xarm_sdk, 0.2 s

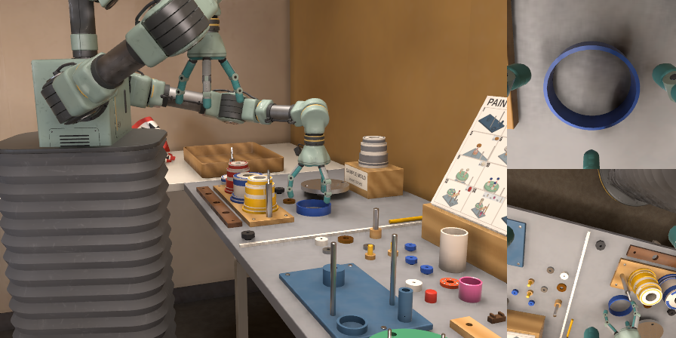R 342 -172 370, 0 0 -100, 0 100 0, 142, tips 0 -82 147, 71 41 147, -71 41 147. L 630 142 56, -1 0 -100, 57 82 -1, 118, tips 0 68 146, 58 -34 147, -58 -34 146. Base. Camera 400 -1418 473, 3 98 -21, 100 -4 -2
right.set_servo_cartesian([342.1, -171.6, 369.5, 179.9, -0.1, -180.0])
right.set_gripper_position(850)
right.move_thumb(0.0, -81.8, 146.7)
right.move_index(70.7, 40.8, 146.7)
right.move_middle(-70.7, 40.8, 146.7)
left.set_servo_cartesian([629.6, 142.3, 55.8, -179.5, -0.2, 145.1])
left.set_gripper_position(708)
left.move_thumb(0.0, 67.5, 146.4)
left.move_index(58.0, -33.5, 146.6)
left.move_middle(-58.0, -33.6, 146.4)
base.move(0.0, 0.0, 0.0)

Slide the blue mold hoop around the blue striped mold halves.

right.set_servo_cartesian([342.3, -171.7, 369.4, 179.9, -0.2, -180.0])
right.move_index(70.7, 40.8, 146.8)
left.set_servo_cartesian([629.9, 142.3, 52.3, -179.9, -0.1, 145.0])
left.set_gripper_position(710)
left.move_thumb(0.0, 67.7, 146.4)
left.move_index(58.0, -33.8, 146.4)
left.move_middle(-58.1, -34.1, 146.1)
base.move(0.0, 0.1, 0.0)
